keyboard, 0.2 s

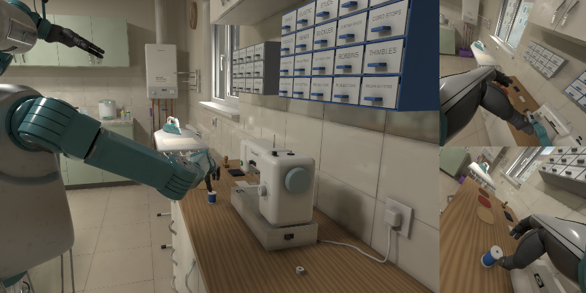R -28 414 1178, 11 93 36, 27 -38 89, 57, tips 15 11 124, 21 82 125, 4 84 125. L -419 -99 1043, 88 47 -6, -2 -8 -100, 96, tips 15 12 123, 21 -106 124, 4 -106 125. Camera 503, 0 21 98, 100 0 0

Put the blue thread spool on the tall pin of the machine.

R> a2 f20 w5 x2 thumb -1 -2 0 middle 0 -2 0
